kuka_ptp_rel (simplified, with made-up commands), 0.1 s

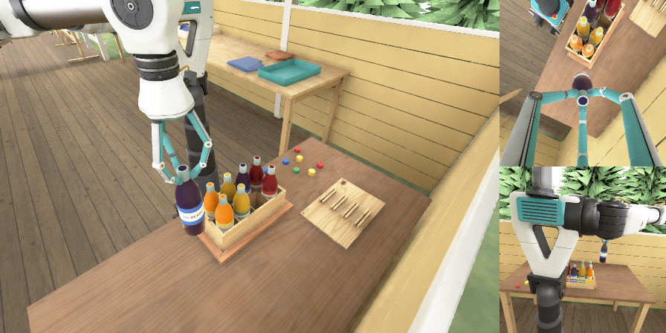R joints 99 51 -91 105 96 -95 47, 576 -261 395, 1 0 -100, 99 13 1, 18, tips 0 -16 198, 13 8 199, -13 7 198. Torso joints 484. Base. Camera 937 -350 721, -62 44 -66, 57 82 2

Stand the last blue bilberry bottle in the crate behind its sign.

PTP_REL {A1 0.62, A2 -1.89, A3 0.24, A4 1.02, A5 0.90, A6 -0.06, A7 2.98}
GRIP(2.7)
